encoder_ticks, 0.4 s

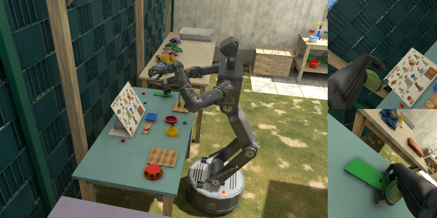R joints 62 27 -83 40 40 -79 113, 583 -409 -3, 0 -2 -100, 3 -100 2, 28, tips 16 18 107, 17 77 108, 6 44 64, -10 41 58, -21 40 52. L joints 98 60 -66 115 63 -67 39, 535 212 476, 46 -6 -88, -84 29 -46, 27, tips 15 -26 124, 24 -68 126, 6 -68 125, -9 -40 66, -21 -39 60. Torso joints 464. Base. Camera 81 1902 1282, 19 -83 -52, -97 -23 2
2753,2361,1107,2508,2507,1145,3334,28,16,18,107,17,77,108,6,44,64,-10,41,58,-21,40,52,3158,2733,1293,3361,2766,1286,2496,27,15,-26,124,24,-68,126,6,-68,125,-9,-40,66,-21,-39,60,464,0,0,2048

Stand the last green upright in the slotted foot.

2779,2392,1078,2563,2541,1123,3345,13,17,33,103,19,62,103,6,45,63,-10,42,56,-21,41,51,3160,2733,1294,3362,2768,1284,2495,27,15,-26,125,24,-68,126,6,-68,125,-9,-40,66,-21,-39,60,463,0,0,2048
